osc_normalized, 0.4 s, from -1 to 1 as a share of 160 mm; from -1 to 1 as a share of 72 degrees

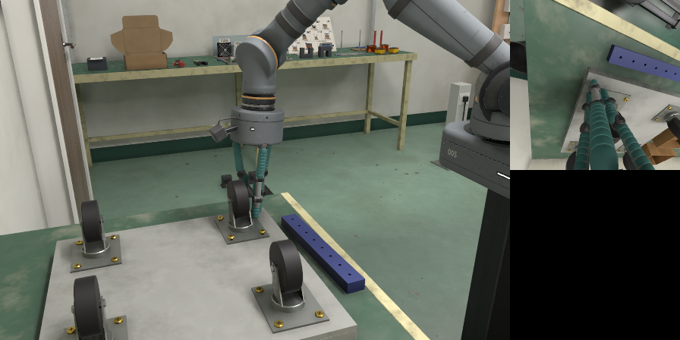R 535 -125 826, 10 6 -99, -89 45 -6, 20. Base. Camera 754 651 1215, -26 -90 -36, -96 29 -2

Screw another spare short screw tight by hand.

[0.009, -0.008, -0.006, 0.003, -0.005, 0.146, 1.00, 0.000, 0.000, 0.000]
